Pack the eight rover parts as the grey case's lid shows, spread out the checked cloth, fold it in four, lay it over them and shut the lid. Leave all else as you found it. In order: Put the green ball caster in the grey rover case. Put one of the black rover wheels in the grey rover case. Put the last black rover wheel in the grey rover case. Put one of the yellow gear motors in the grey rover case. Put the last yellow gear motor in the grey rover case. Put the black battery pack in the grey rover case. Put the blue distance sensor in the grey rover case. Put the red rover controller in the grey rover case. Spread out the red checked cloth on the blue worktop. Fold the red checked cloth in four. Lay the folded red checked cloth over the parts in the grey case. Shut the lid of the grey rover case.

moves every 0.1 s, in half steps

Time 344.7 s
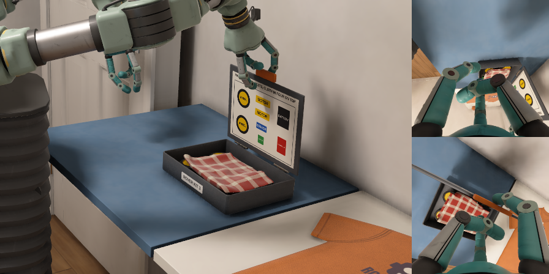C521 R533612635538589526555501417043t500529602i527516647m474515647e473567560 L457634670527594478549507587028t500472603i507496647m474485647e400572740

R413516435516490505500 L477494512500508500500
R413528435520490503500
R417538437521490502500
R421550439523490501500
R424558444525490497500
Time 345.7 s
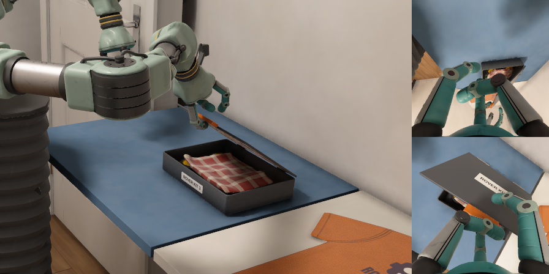C521 R506631616535577554566520428044t500529602i527515647m473515647e466587516 L454633672526594477552507585028t500472603i507496647m474485647e397572742

R456588468521490492500m502501499
R463588473521490492500
R469584478518490491500m502500500
R477576482515490494500m501499501
R482568486514492495500m501497502
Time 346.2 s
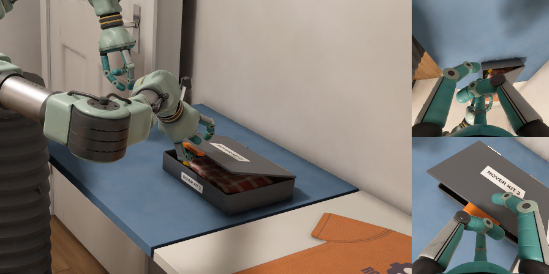C521 R499647611534568565572525435044t500529602i527515647m474516646e458601506 L454633672526594477552507585028t500472603i507496647m474485647e397572742

R487558489510492497500m500497502
R490550493509494498500m500496501
R493542498m501497499
R494536499m502498498
R497530500m501501497
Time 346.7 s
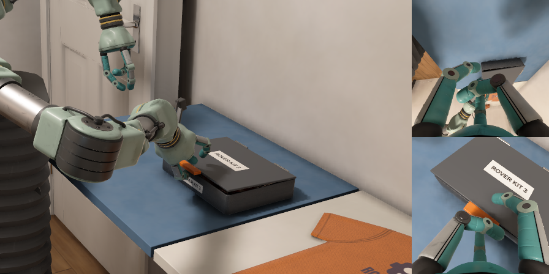C521 R498657610533564570575528440043t500528602i527515647m473513648e455608503 L454633672526594477552507585028t500472603i507496647m474485647e397572742

R497526500m500503497
R497522500m500505497
R497520500m500504499
R498518501m500500501
R498516501m500498502
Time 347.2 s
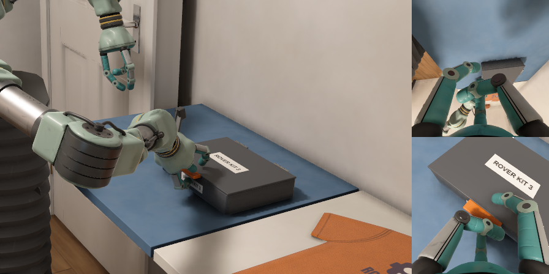C521 R498662610533564570575528440044t500529602i527515647m474518645e455610504 L454633672526594477552507585028t500472603i507496647m474485647e397572742

R498510501
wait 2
Ri499501500
Ri498502499
Ri497502499
Ri496503499
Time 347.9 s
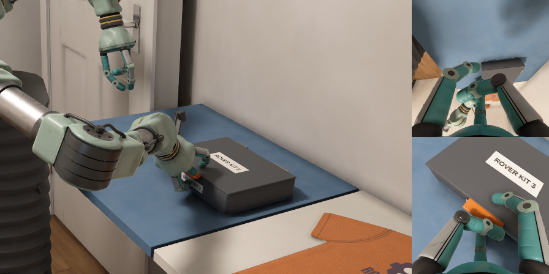C521 R498663610533563570575528440044t500529602i527515646m474516646e455611504 L454633672526594477552507585028t500472603i507496647m474485647e397572742

Ri495503500
R495496496 Lt500530535i512493500m506504500
R490488493i495502500 Lt500556543i520488500m499499500
R479482485i495502500 Lt500559536i525485500m491495500
R466478478i495500500 Lt500551514i526485500m482489500
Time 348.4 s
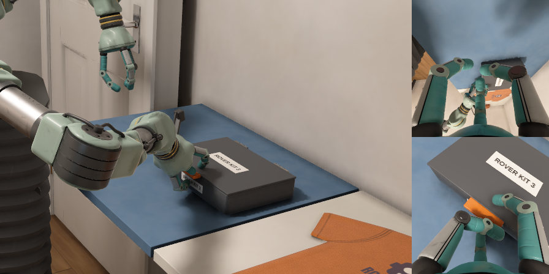C521 R497662609533564570575528440043t500529602i524517647m474516646e454611503 L454633672526594477552507585034t500518643i523487647m474485647e397572742

R465470469498502504500i499498500 Lt500534503i526485500m477487500
R473458460491510512500i503498500 Lt500533501i525485500m476486500
R493440453484520522500 Lt500529500i525485500m475486500
R518422447475532533500i503499500 Lt500530499i525486499m475486499
R534414445470538540500 Lt500520499i518490499
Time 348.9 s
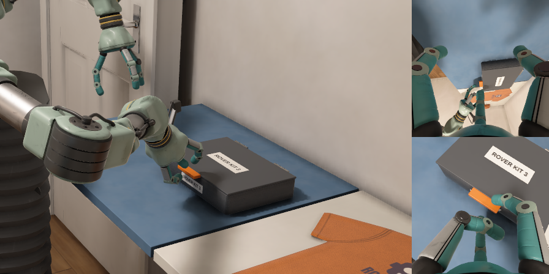C521 R494655602532570563567530432043t500529602i525515647m474515646e452604498 L454633672526594477552507585126t500571647i561464648m439465648e397572742

R541412448468538541500 Lt500510500
R532426459473530535500i501500500 Lt500503500
R518448474482520523500 Lt500501500
R508472487
hold
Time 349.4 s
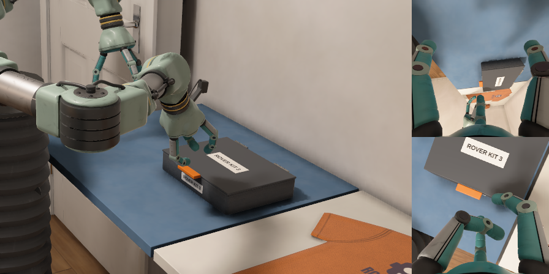C521 R500643594526585546547530417043t500528602i526515647m474515646e456594502 L454633672526594477552507585142t500582647i571459646m429459646e397572742

hold
hold
hold
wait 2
R499498498
hold
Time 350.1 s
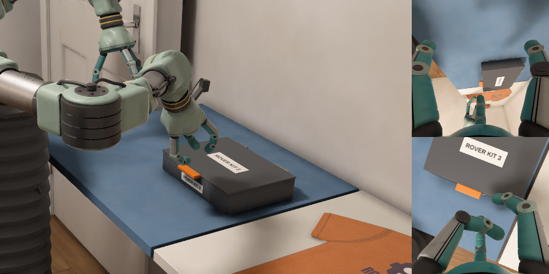C521 R500643594526585545546530417043t500528602i526515647m474515646e456593502 L454633672526594477552507585142t500582646i571459646m429459646e397572742

hold
hold
hold
R504480495494502505500t500472533i498499500m502498500e508478511 Le503502500
R508460487488506511500t500439544i505503500m495502500
R515438479482508516500t500437537i512507500m487507500
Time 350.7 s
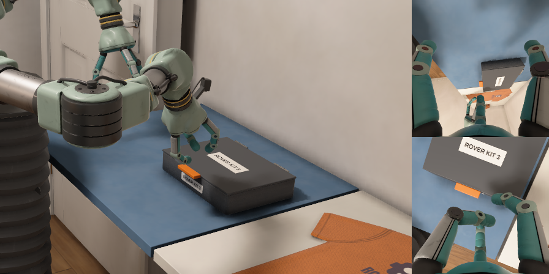C521 R500641593525587543545529416027t500505631i526515647m474515646e457591503 L454633672526594477552507585142t500582646i571459646m429459646e397572742

R515428474478510521500t500448516i520512500m480512500
R517422473477512522500t500463504i523514500m477514500
R517418473475512523500t500465501i525514500m476514500
R515424474477512522500t500470499i525514499m476514499
R512432476480510520500t500477499i521512499m481511500
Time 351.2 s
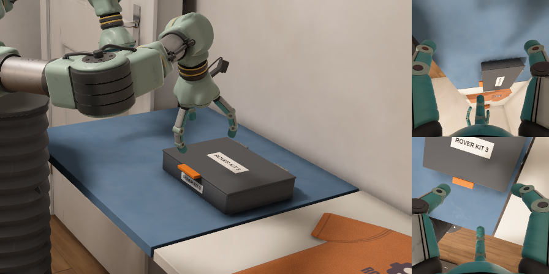C521 R504628587515595529535522409118t500433648i558534648m442534647e460580509 L454633672526594477552507585142t500582646i571459646m429459646e397572742

R508454484t500486499m487507499
R503472490t500493500
Rt500495499
R499494498498500501500
Rt500499500
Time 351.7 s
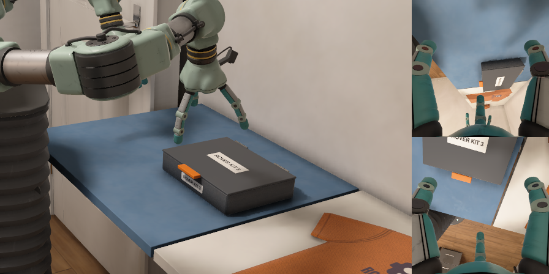C521 R505623585510597523531519407142t500418646i572541646m430540646e461575512 L454633672526594477552507585142t500582646i571459646m429459646e397572742

hold
hold
hold
hold
hold
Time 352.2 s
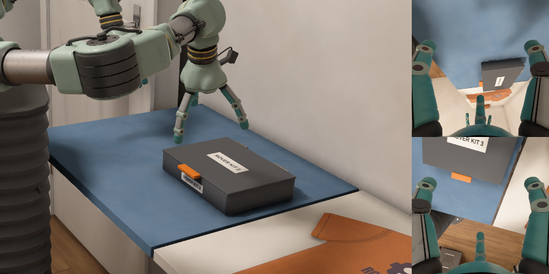C521 R505623585510597523531519407142t500418647i572541646m430540646e462575512 L454633672526594477552507585142t500582646i571459646m429459646e397572742

hold
hold
hold
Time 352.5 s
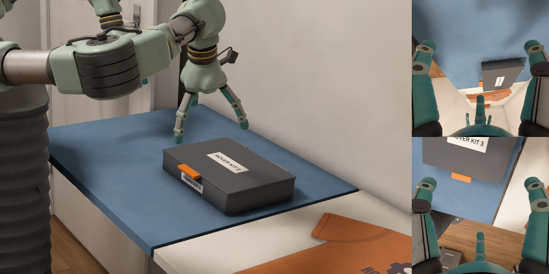C521 R505623585510597523531519407142t500418647i572541646m430540646e462575512 L454633672526594477552507585142t500582646i571459646m429459646e397572742

R497496500
done
